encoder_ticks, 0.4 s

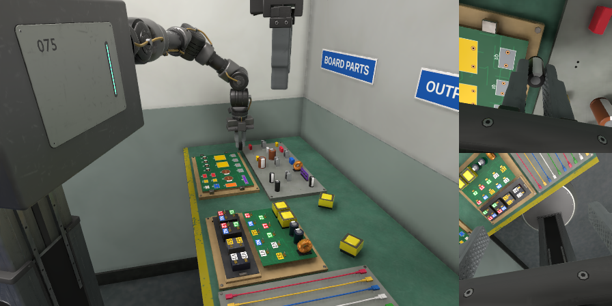R joints 151 -7 -132 96 -29 55 -159, 456 9 489, 0 0 -100, 0 -100 0, 110. L joints 1 89 -40 77 -51 6 12, 263 729 60, 0 1 -100, 92 38 1, 17. Torso joints 838. Base. Camera 473 -439 564, -20 89 -42, 98 20 -3
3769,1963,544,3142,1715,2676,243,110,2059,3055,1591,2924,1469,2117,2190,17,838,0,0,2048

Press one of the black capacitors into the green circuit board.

3769,1964,547,3143,1710,2675,242,110,1991,3205,1302,3158,1836,2097,2345,0,838,0,0,2048
